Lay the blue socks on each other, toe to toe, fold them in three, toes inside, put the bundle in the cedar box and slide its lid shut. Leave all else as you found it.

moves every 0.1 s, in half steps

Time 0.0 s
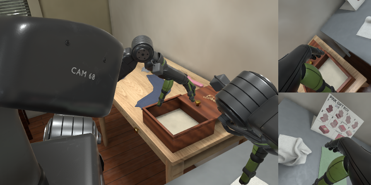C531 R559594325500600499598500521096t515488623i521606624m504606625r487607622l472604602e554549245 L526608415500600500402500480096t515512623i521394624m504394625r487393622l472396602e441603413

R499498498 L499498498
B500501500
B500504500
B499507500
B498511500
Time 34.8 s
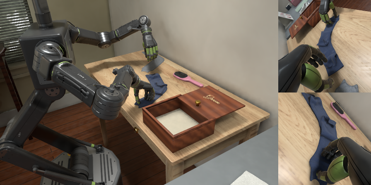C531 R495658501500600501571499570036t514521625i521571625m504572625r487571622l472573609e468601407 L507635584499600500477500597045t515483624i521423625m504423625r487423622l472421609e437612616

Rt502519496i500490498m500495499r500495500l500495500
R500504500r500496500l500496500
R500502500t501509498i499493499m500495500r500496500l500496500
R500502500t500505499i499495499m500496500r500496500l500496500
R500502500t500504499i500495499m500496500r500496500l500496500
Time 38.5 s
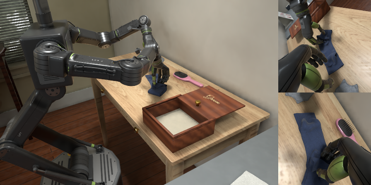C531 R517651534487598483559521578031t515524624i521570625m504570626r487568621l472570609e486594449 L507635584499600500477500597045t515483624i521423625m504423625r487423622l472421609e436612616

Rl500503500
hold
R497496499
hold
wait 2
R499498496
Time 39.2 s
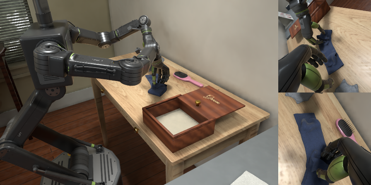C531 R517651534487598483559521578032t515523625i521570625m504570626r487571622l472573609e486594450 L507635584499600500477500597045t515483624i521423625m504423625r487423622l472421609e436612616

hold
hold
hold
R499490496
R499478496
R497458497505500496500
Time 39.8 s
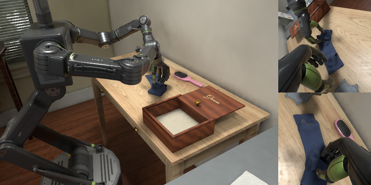C531 R517648534487598483559521578032t515523625i521570625m504570626r487571622l472573609e486593449 L507635584499600500477500597045t515483624i521423625m504423625r487423622l472421609e436612616

R496442495510500492500t500495500i500506500m500506500r500506500l500506500
R498434475511506490500t500486500i500514500m500514500r500513500l501512500 L499498496
R496436451511514490500r500513500l501510500 L501498491
R497450421508524493500 L505500477
R497462402505530496500l500504500 L511502463
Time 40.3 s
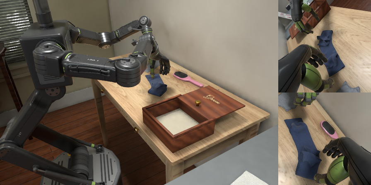C531 R517634521494600494570509571059t515510625i521584625m504584626r487585622l473584609e485587435 L508635581499600500477500597045t515483624i521423625m504423625r487423622l472421609e437613615

R496468392505532496500 L514504453
R496468392503534497500 L515506451502500499500
R496468392503534497500 L516506453
R496468394503534495500 L513504458
R496470394501534496500 L508500472
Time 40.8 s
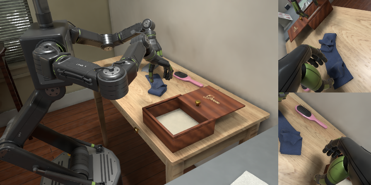C531 R516625493497600499589503545060t515509625i521584625m504584626r487585622l473587609e474584410 L513637569499600500477499597045t515483624i521423625m504423625r487423622l472421609e442614609

R496470398501532496500 L504498486
R496474417501526497500 L501500496
R495482441499518498500
R496490470
R499494492
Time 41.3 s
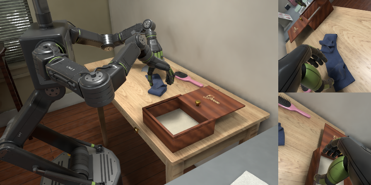C531 R516621476499600500596501529060t515509625i521584625m504584626r487585622l473587609e464582398 L513637568499600500477500597045t515483624i521423625m504423625r487423622l472421609e443614608

R501496502500500500500
R499498503
hold
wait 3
R499498503
hold
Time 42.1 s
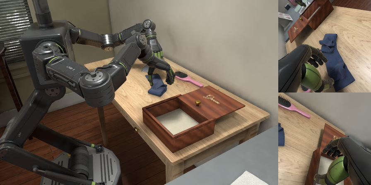C531 R516621477499600500596501529060t515509625i521584625m504584626r487585622l473587609e464582398 L513637568499600500477500597045t515483624i521423625m504423625r487423622l472421609e443614608

hold
hold
L497508499t500504500i500497500m500497500r500496500l500496500
L497526499497500499500
L497548497496500499500i500497500
L496568495494500500500
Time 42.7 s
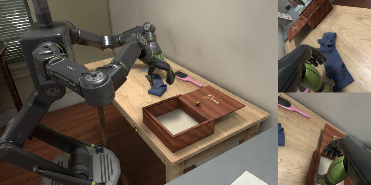C531 R516621477499600500596501529060t515509625i521584625m504584626r487585622l473587609e464582398 L513643568500600499477501597051t515486624i521420625m504420625r487420622l472417609e442617607

L498572494493500498500
L497564497
L497548499
L497536499
L499522498
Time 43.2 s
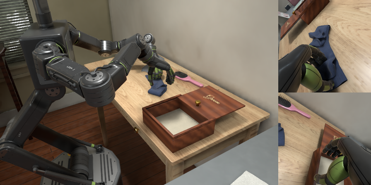C531 R516621477499600500596501529060t515509625i521584625m504584626r487585622l473587609e464582398 L513659567500600496477504597052t515487624i521420625m504420625r487419622l472417609e438623605

L498512501
L496514501
Lm499499500
Lm499499501
Lt500499501
Lm500499501
L498512501t500496500i500501500m501500500r500506500l500506500
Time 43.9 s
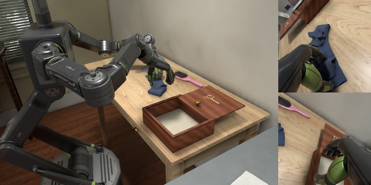C531 R516621477499600500596501529060t515509625i521584625m504584626r487585622l473587609e464582398 L513659567501600497477504597052t515487625i521420625m504420625r487420622l472417609e438623605

L497510499t500491499i500504500m500502499
L497508499t500495500i500505500m500505500
L497506497t500495500i500505500
Lt500496500i500505500m500504500r500504500l500504500
L497506497i500505500m500505500
